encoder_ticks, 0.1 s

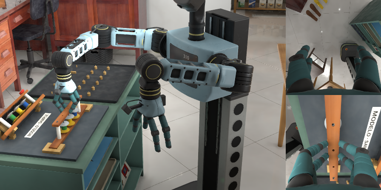R joints 97 41 -98 80 96 -88 81, 553 -226 108, 0 0 -100, 74 -68 0, 22, tips 19 -19 130, 19 20 131, -19 19 130, -19 -19 131. L joints 126 54 -111 68 -74 105 -77, 519 403 276, 0 0 -100, 0 -100 0, 112, tips 19 66 131, 19 -66 131, -19 -66 131, -19 66 131. Torso joints 604. Base. Camera 1094 1363 947, -45 -78 -43, -86 51 -2
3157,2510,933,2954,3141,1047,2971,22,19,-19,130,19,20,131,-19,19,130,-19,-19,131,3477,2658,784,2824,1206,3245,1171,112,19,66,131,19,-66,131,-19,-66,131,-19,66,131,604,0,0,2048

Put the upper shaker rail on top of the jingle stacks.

3149,2512,931,2958,3136,1055,2972,8,19,-8,126,19,2,124,-19,1,123,-19,-1,123,3476,2657,784,2823,1206,3245,1171,112,19,66,131,19,-66,131,-19,-66,131,-19,66,131,604,0,0,2048
